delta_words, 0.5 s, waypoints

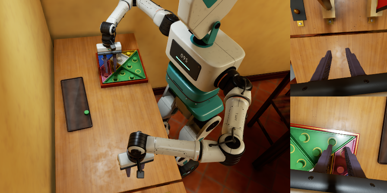R -118 1007 973, 5 98 -17, -97 1 -23, 36. L 34 977 364, 0 100 0, -95 0 -31, 40. Base. Camera 1096, 6 79 62, 100 -8 0

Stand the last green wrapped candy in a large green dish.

R left 78 down 13 near 184 tipnear 10 tipright 2 L right 0 tipaway 0 B500500500
